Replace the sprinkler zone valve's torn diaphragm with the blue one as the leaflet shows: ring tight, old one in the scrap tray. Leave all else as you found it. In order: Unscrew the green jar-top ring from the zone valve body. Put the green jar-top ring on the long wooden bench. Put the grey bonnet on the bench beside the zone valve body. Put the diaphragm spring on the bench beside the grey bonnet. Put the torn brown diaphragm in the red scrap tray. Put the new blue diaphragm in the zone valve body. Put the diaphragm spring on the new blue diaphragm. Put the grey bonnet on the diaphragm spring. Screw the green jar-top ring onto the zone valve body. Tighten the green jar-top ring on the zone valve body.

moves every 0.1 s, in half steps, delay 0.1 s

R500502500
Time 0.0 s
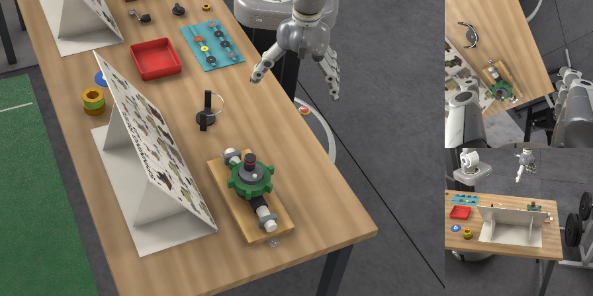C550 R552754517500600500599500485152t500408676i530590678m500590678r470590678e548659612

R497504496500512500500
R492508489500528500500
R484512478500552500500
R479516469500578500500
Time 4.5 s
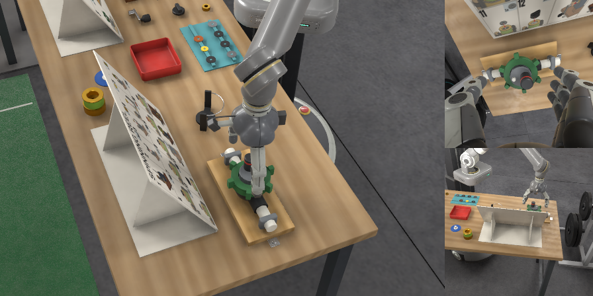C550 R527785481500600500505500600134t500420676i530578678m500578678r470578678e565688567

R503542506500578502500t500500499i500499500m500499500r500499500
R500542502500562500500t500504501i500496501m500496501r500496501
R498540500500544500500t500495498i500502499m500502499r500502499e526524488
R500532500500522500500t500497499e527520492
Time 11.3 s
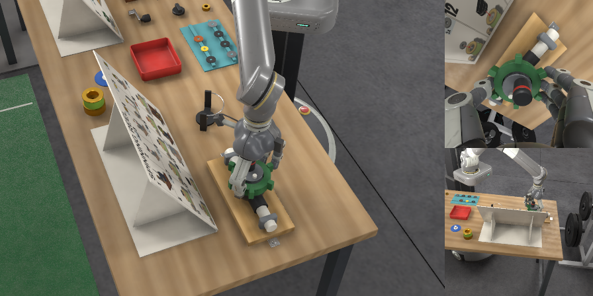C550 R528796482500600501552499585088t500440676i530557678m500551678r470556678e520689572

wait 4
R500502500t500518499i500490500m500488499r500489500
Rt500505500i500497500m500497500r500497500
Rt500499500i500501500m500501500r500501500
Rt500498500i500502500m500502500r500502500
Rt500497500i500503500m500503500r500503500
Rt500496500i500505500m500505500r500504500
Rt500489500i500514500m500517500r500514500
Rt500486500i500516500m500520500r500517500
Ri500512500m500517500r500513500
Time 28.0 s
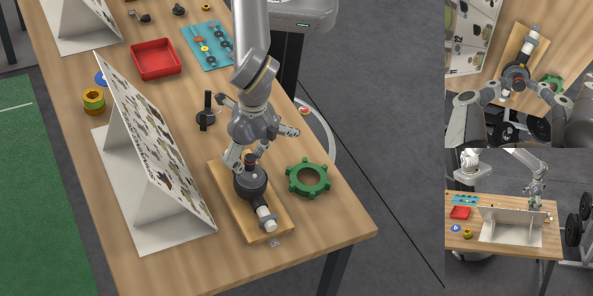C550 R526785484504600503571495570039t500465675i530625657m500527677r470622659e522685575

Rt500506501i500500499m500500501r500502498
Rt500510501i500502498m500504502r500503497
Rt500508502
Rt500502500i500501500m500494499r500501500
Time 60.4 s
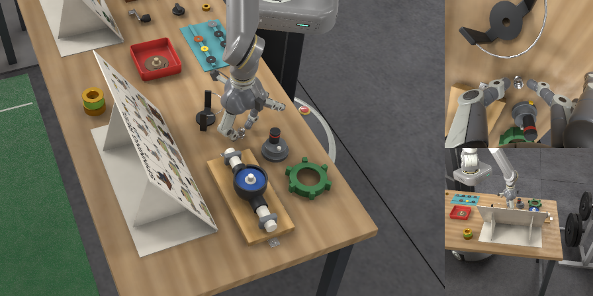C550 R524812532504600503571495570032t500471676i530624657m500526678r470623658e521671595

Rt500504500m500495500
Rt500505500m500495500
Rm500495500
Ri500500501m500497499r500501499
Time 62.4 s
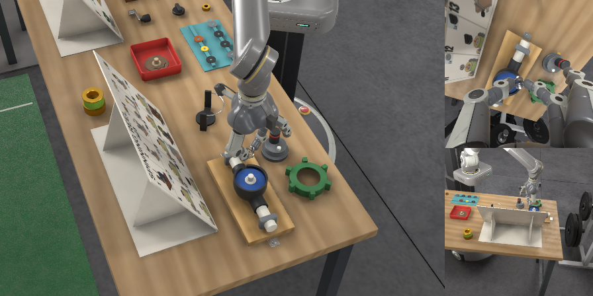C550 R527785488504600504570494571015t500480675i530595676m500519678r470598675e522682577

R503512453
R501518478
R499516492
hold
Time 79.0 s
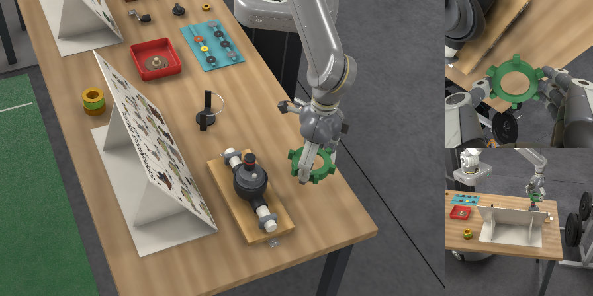C550 R565790494500600499543501590087t500437675i530552678m500547678r470552678e535679577

R468410489502508500500
R442432481500512500500
R421454476500516500500
R409474472502518500500
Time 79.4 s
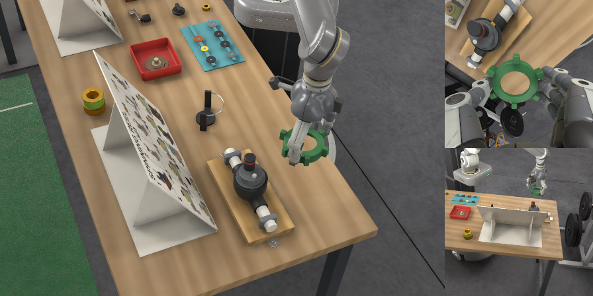C550 R553774491500600499550501586087t500436675i530552678m500547678r470552678e533675582

R404488468502518500500
R406498470500518500500
R413506473500518500500
R438524481500514500500
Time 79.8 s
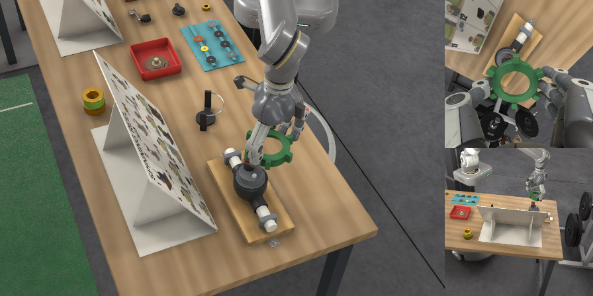C550 R533773484501600500562499578087t500436675i530552678m500547678r470552678e526679579

R464538489
R487536496498502502500
R498526498
hold
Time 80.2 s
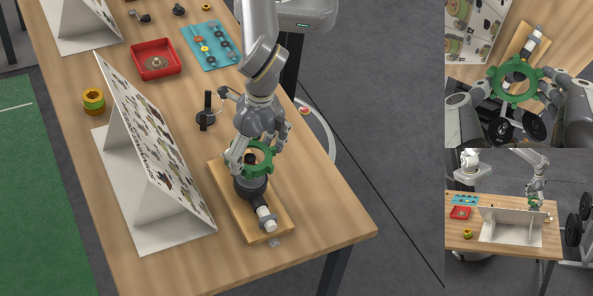C550 R528779483500600500565500576087t500436675i530552678m500547678r470552678e524682577

R500506500500500500500
R500502502
hold
hold
hold
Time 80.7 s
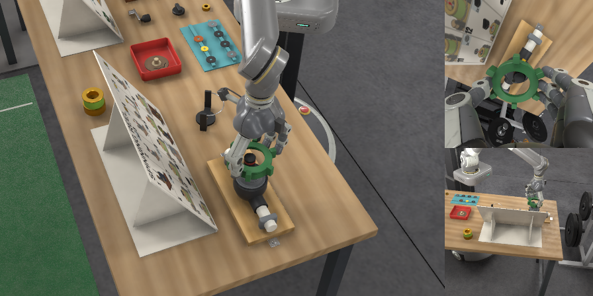C550 R528780483500600500565500576087t500436675i530552678m500547678r470552678e524682577

R502516500
R502534502
R502548502
R502552502
R500544502
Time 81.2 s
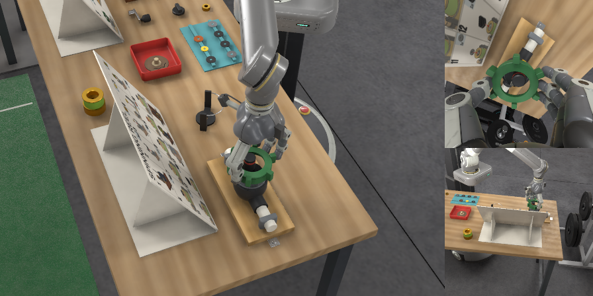C550 R528788483500600500565500576087t500436675i530552678m500547678r470552678e523685574

R500534500
R500526500
R500518500
R500510500
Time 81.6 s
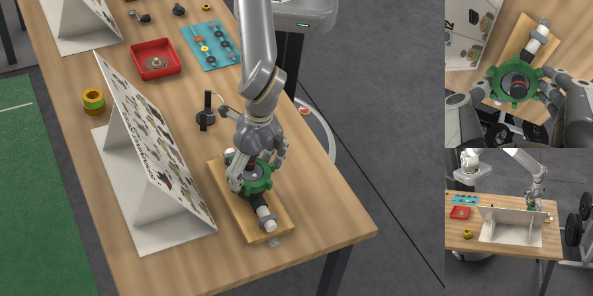C550 R529794483500600500565500576087t500436675i530552678m500547678r470552678e522687573

hold
hold
R500504500498528500500
R502504498498558500500
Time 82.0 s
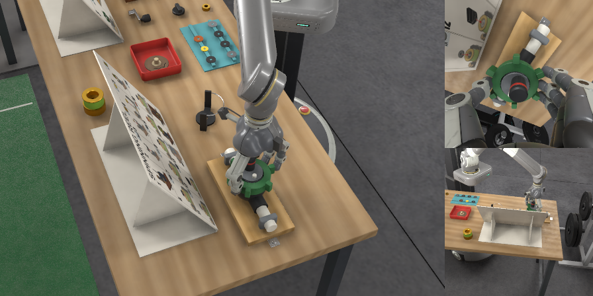C550 R529795483501600500567499574087t500437675i530552678m500547678r470552678e523687573

R501504496500580502500
R501504494500596502500
R501504494498604500500
R499504492498606500500
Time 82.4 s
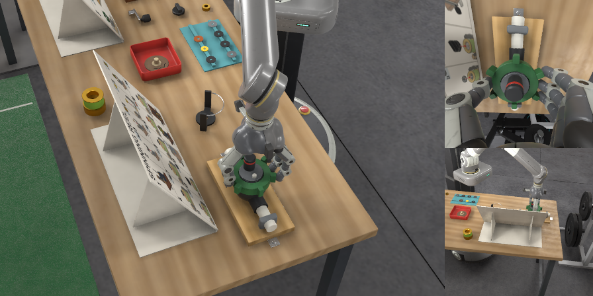C550 R529795482501600500598499518087t500436675i530552678m500547678r470552678e528686571

R497504492500606502500
R497504492500606502500
R495504495500604500500
R493504495500604500500
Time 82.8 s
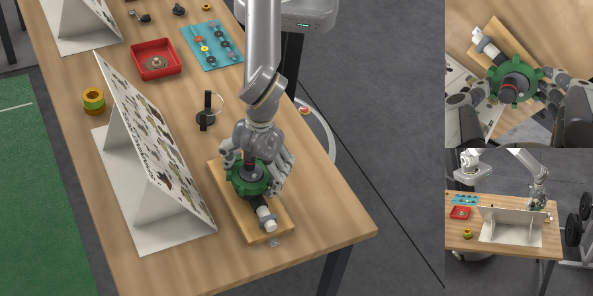C550 R529795481501600500580499440087t500436675i530552678m500547678r470552678e534686570

R493504495500604502500
R491504497500604502500
R492504499502604500500
R490504500502604500500
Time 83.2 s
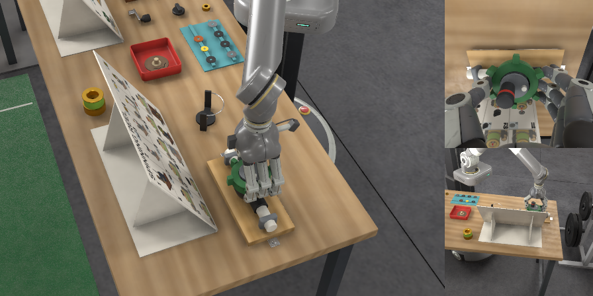C550 R528795480500600499512499401087t500436675i530552678m500547678r470552678e540686569

R490504502502604502500
R492504503502604502500
R493504505502606500500
R493504507502606500500
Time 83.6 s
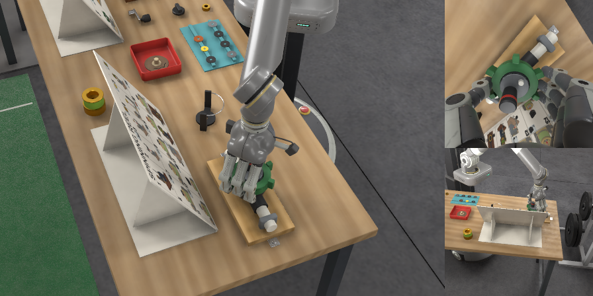C550 R526795480500600499436499423087t500436675i530552678m500547678r470552678e546686568

R495504507502604500500
R497504507502604498500
R497504509502604498500
R499506508502604498500
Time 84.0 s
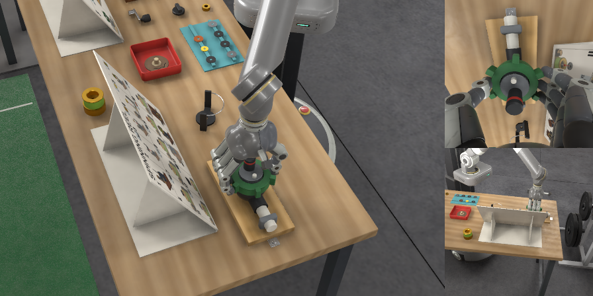C550 R525796482500600499400500494087t500436675i530552678m500547678r470552678e553686567

R501506508502604498500
R503504508500604498500
R503506506500604498500
R505506505500606498500
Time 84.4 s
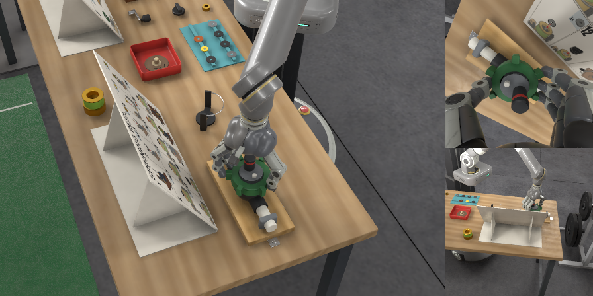C550 R526796483499600500427499568087t500436675i530551678m500546678r470552678e561688566

R505504503500604498500e526504500
R506506501500604498500
R506506501498604498500
R506506499498604500500
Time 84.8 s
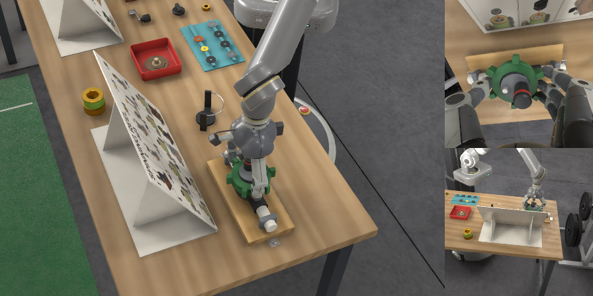C550 R527796484500600501500499600087t500436675i530552678m500547678r470552678e568691565

R506506497498604500500
R505506495498602500500
R503506495498580500500e542528494
R500506498498556500500e551540490
